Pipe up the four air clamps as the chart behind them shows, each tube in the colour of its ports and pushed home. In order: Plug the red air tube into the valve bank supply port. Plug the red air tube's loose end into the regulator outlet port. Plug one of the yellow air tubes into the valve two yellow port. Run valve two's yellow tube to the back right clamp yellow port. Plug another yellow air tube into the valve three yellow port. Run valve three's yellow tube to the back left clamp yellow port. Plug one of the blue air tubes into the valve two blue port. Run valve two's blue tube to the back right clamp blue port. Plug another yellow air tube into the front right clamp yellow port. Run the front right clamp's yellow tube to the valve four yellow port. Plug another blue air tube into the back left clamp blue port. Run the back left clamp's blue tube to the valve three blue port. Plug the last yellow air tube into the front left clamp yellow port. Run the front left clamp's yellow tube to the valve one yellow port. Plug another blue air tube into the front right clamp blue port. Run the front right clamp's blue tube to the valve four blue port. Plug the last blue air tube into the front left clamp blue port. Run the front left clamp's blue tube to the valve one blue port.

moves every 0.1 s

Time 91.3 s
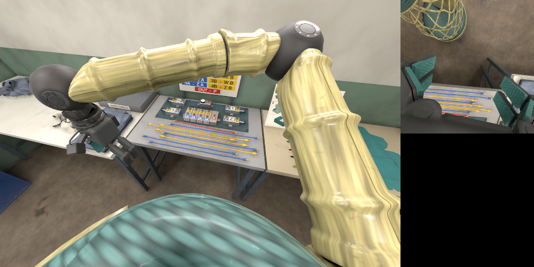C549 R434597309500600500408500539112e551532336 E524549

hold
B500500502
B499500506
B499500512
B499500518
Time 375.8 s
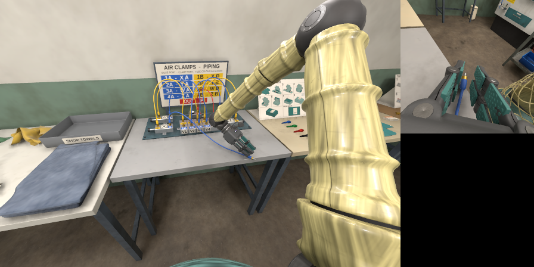C535 R563620382571553454445500416020e575499349 E482534

R505509496502500502500
R501505499
hold
hold
hold
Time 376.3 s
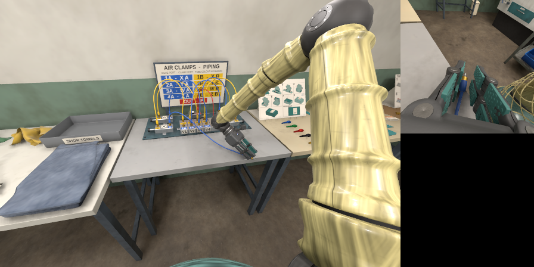C535 R564622381570555455445500416021e576499349 E482534

R500500500500500500479
R500500500
hold
hold
R499497500
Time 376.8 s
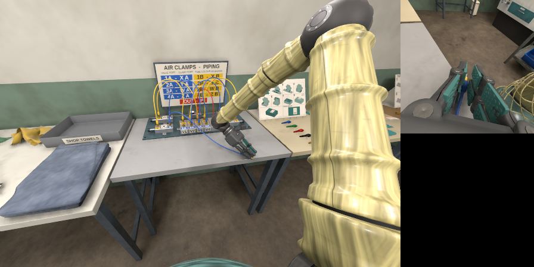C535 R564623381570555455445500416013e576499349 E482534

R499486500502500502500e510492491
R498475500504500505500e519485481
R498473500506501510500e529482473
R497476502509501514500e537484469
R496478503510501516500e542487467
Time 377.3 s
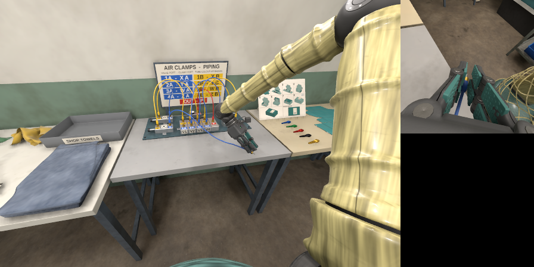C535 R563612382561568460445500417013e589492338 E482534

R496480502511501516500e544492468
R495482502511502515500e543496469
R495482502511502515500
R496482502511501516500
R496483502511501516500
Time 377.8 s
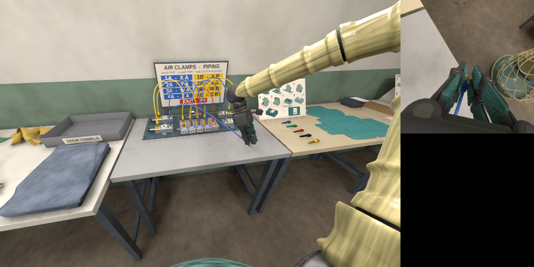C535 R561601383536590475443500418013e612490321 E482534

R495484502511501516500
R495484503511501515500e542513472
R496487502509501512500e533513479
R497491501506501509500e528515486
R497493501505501507500e530524493
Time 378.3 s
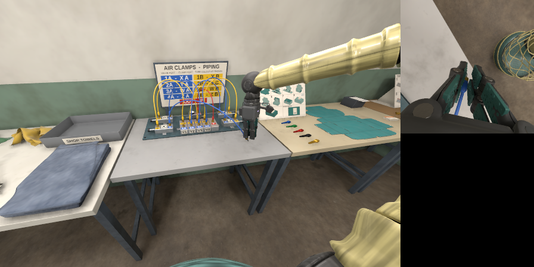C534 R559594384512599491441500419013e632496309 E482534

R497493501505501506500e540542500
R497492501506500508500e547558504
R496491503508500510500e548565502
R494489504509501512500e541564501
R486489508510502513500e530558505
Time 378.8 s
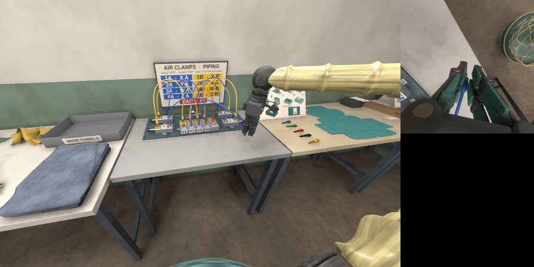C535 R557588385494600505440500420013e655526309 E482534

R476492514511502514500e518545509
R465497521510502513500e501517513
R457501526509502512500e487492517
R453503528508502510500e479481520
R453504529508503509500e476481522
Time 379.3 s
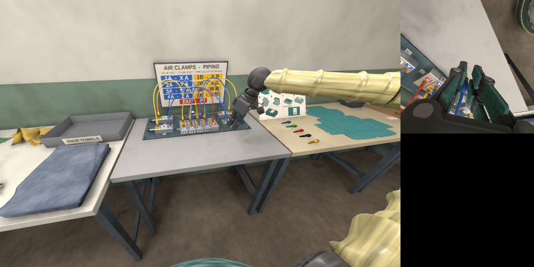C535 R538587397473594521437500422013e653531317 E482534

R454504530508503508500
R453503530507502507500
R452502529504502505500
R452502530502502503500e456477531
R452503531501502501500e452479532
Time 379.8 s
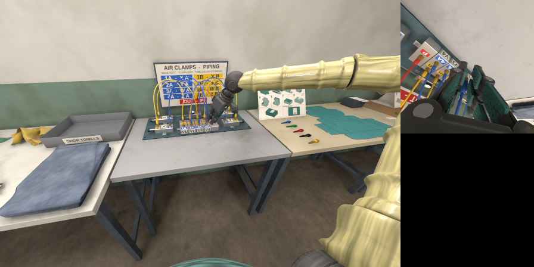C534 R512589413465588531434499425013e633518332 E482534

R453503530501502500500e450481531
R452503531501502500500e448484530
R453506531501502500500e447487528
R456511532e447490525
R461514533501501500500
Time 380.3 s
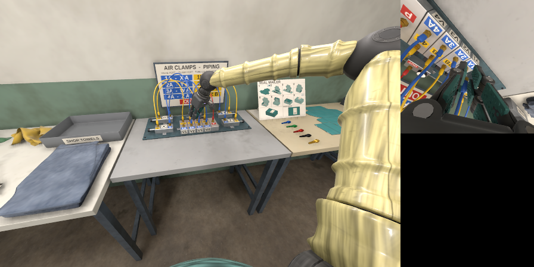C535 R487592429466588532431499427013e605511347 E482534

R467515530
R472515526
R483510515
R493504505
hold
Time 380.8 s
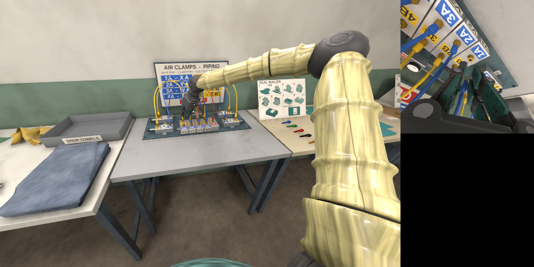C535 R475598440466588532431500428013e590513355 E482534

hold
R499500500500500500500
hold
hold
R499499499
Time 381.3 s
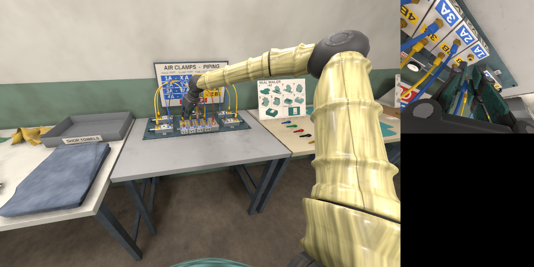C535 R475597440465588533431500428013e590512355 E482534

hold
hold
hold
R499513499e501506504
R499526497500500501500
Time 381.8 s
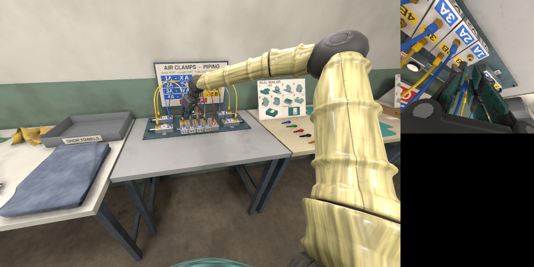C534 R475599440466588533431500428013e590513356 E482534

R499529498
R499520499
R499513499
R500509499
R500507499
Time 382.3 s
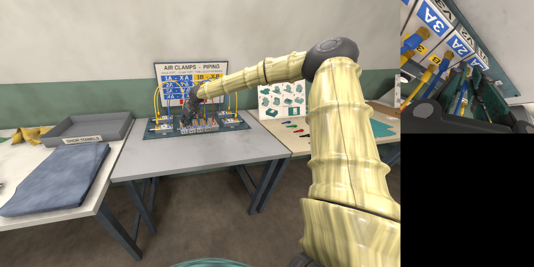C535 R474610439464588533431499428013e589516358 E482534

R500506499
hold
hold
hold
R500499500
R500495500
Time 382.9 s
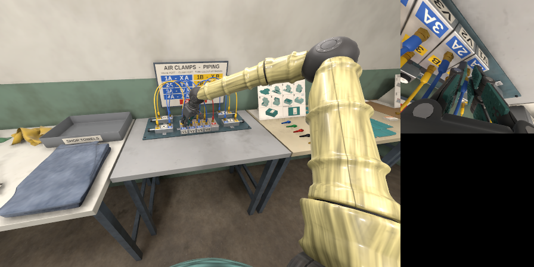C535 R475610439464587533431499428013e589516358 E482534

R499494500
hold
R499497499
hold
hold
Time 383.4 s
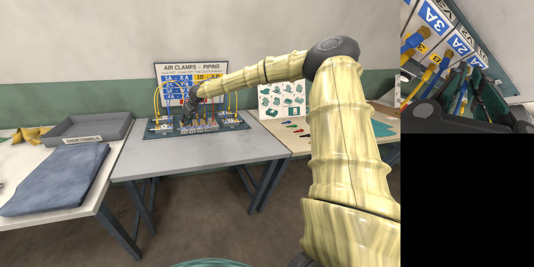C535 R474609439465588533431499428013e589515357 E482534

hold
R499500500500501500500
R499501500499501500500e501504502
R499504500
R500507500
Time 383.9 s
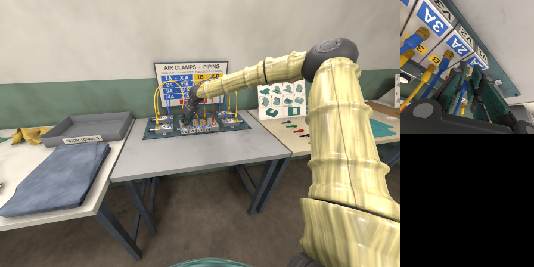C535 R474609439465588532430498428013e589516358 E482534

R499506500
R499506500
R499506500
hold
hold
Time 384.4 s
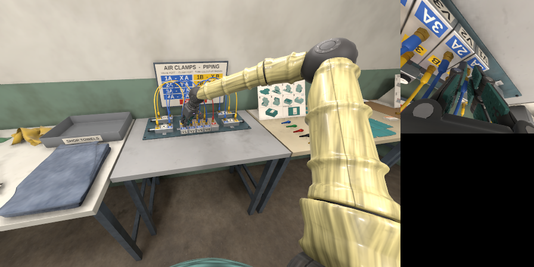C534 R474610439464587533430499428013e588516358 E482534

R499500500
R499496499
R499495499
R499495499
hold
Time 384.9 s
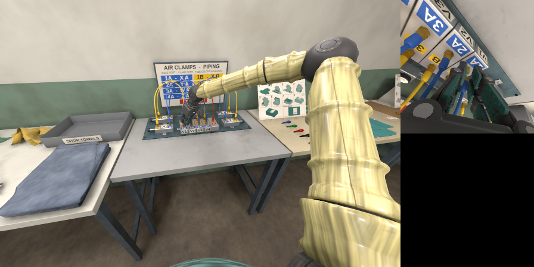C534 R474609439465588532430498428013e588516358 E482534

hold
hold
hold
R499499500
R499500501
R499504501
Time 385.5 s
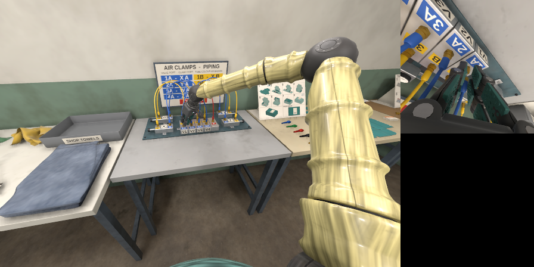C535 R474609439465588532430498428013e588516358 E482534

R499506500
R499506500
R500507500
hold
hold
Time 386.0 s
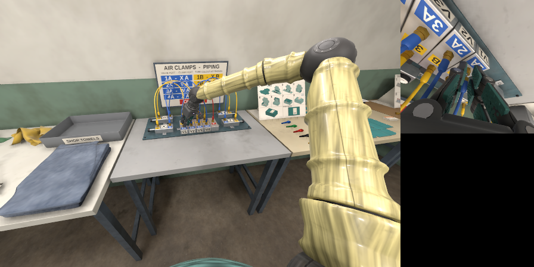C534 R474610440464587533430499428013e588516358 E482534

hold
R499500499
R499496499
R499495499
hold
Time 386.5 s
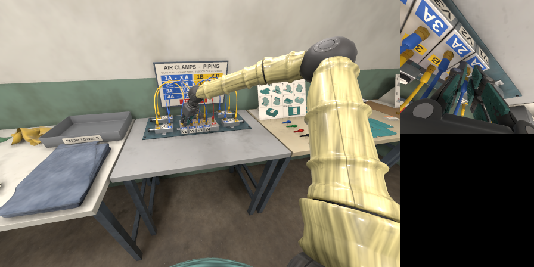C535 R474609439465588532430498428013e588515358 E482534

hold
hold
hold
R500499500
hold
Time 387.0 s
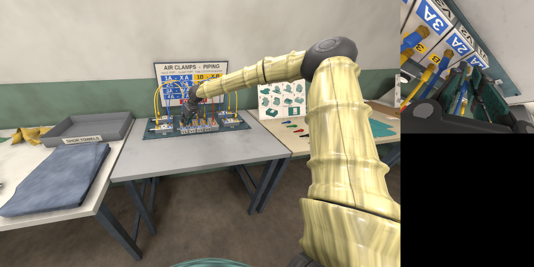C535 R474609439465588532430498428013e588516358 E482534

R500499500501499501500
R501500499504499504500e510502498
R502500498506500506500
R503501498508500507500
R502502498507500507500
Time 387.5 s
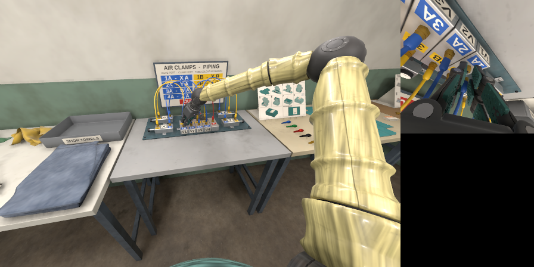C535 R475609439458582539431499428013e592515356 E482534

R501501498504500504500
R500502499
R499503500
R499504500
R500505500
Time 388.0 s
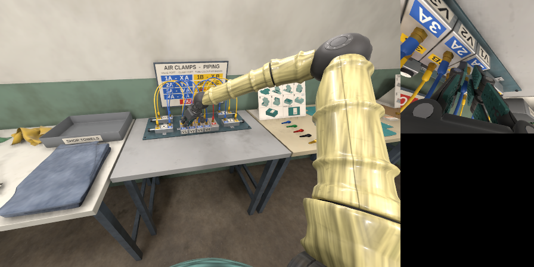C535 R475611439455579541431499428013e592514355 E482534

R500505500
R500506500
hold
R500505500
Re501504502
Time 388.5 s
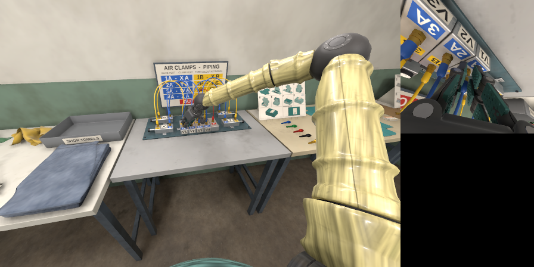C534 R475612439454578542431499427013e592514356 E482534

hold
hold
hold
hold
hold
R501505499
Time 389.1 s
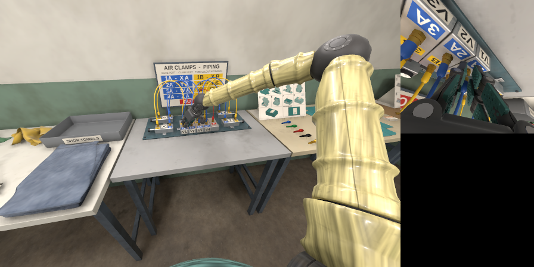C534 R475612439454578542431499427013e593514356 E482534

R502506499
R502507499
R501508500
R501509500
R500509500
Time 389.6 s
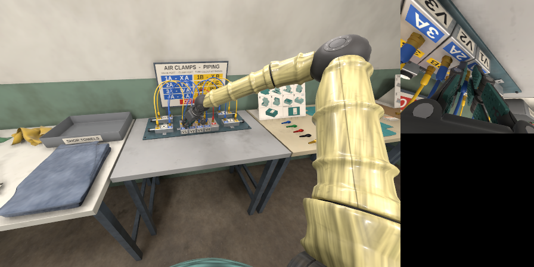C534 R475613439454578542431499427013e593515356 E482534

hold
hold
R501503500
R501499500
hold
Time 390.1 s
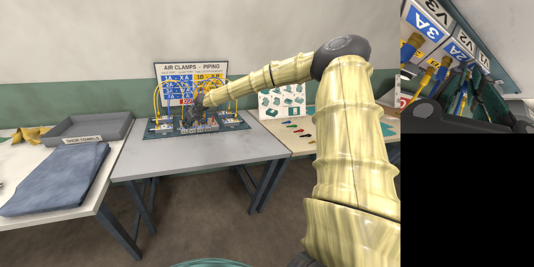C535 R475613438455579541431498427013e593515356 E482534

hold
R500499500
hold
hold
R500499500500500500510
hold
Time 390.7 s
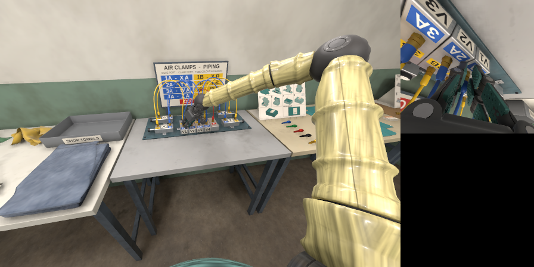C535 R475613438455579541431498427013e593515356 E482534

hold
hold
hold
hold
R499499500498501497500
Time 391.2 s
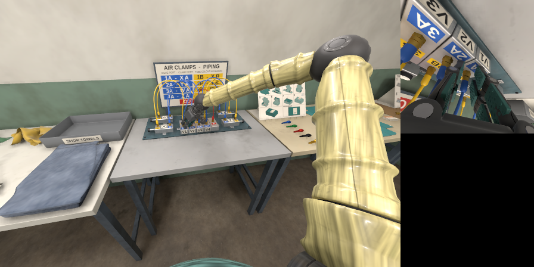C535 R475613439455579541431498427023e593515356 E482534

R498498500495501493500
R497497501494500492500
R498498501494500493500
R499498501496501495500
hold
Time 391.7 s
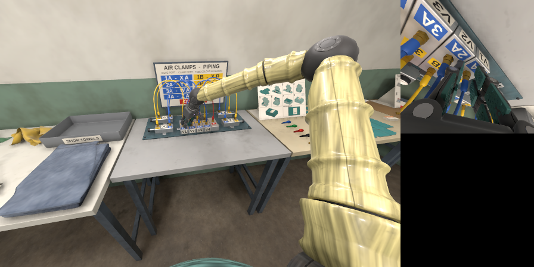C535 R475612439465587534430500428023e587515358 E482534

R499499499500500500500
hold
R500500500500500500477
hold
hold
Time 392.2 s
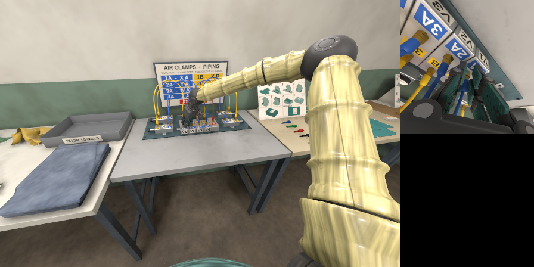C535 R475612439466588534430500428013e587515358 E482534

hold
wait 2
R499503500
R498507501
R498510501e499507505
R498513501
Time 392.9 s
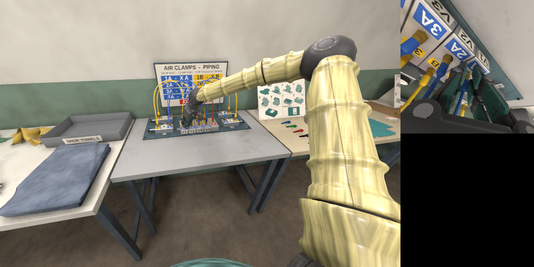C534 R474612439465587535430501428013e587515359 E482534

R500512500
R501512499
R500512500
R499510500
R499505500
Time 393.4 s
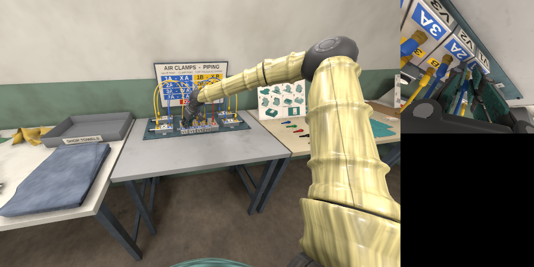C534 R474612439464586536430501428013e588515358 E482534

R499499500
R500498499
hold
hold
R499498499500500500514
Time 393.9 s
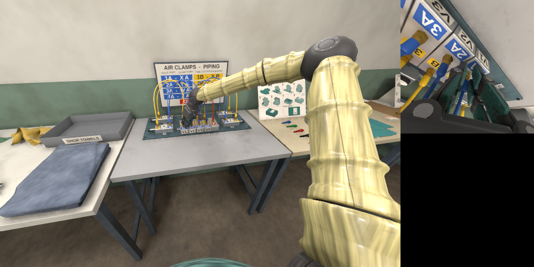C535 R475612439466588534430500428013e587515358 E482534

hold
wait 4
R500500500
hold
hold
hold
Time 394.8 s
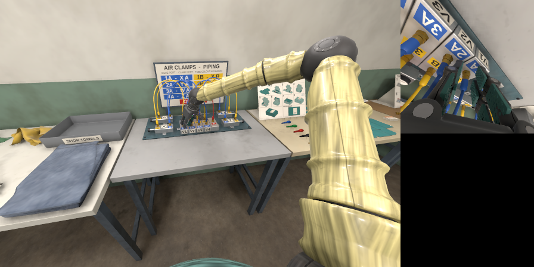C535 R475612439465587534430500428027e587515358 E482534

R506488493
R513476485
R519468477e528487480
R520469471500500500516e532488477
R518473465
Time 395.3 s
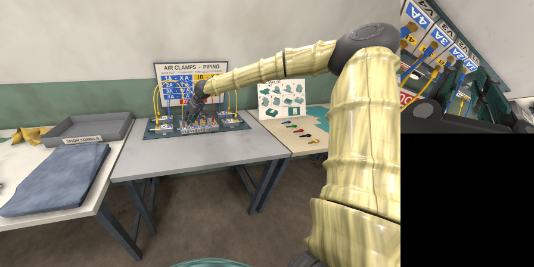C535 R483599428465587535430500429031e599510349 E482534

R515476459499499500533
R511479455e524486473
R509483457e520487475
R505490473e512492485
R501496490e504498496
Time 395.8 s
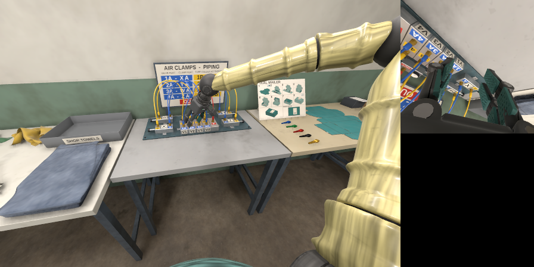C534 R489590409465587534431500428060e610502337 E482534

Re499501501
hold
hold
hold
hold
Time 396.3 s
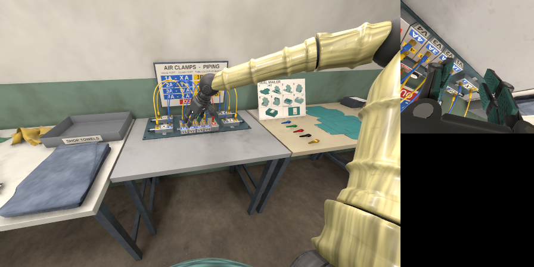C535 R489590409465587534431500428060e610502337 E482534

hold
hold
hold
hold
hold
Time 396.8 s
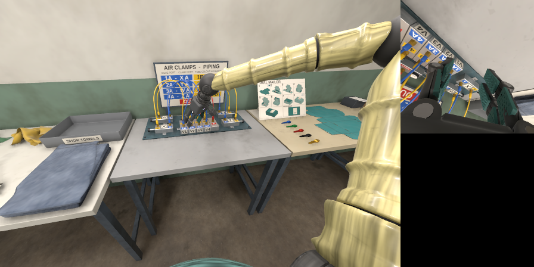C535 R489590409465587533431500428060e610502337 E482534

hold
hold
hold
hold
hold
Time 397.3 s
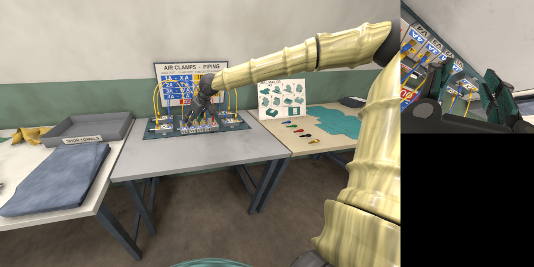C535 R489590409465587533431500428060e610502337 E482534

done
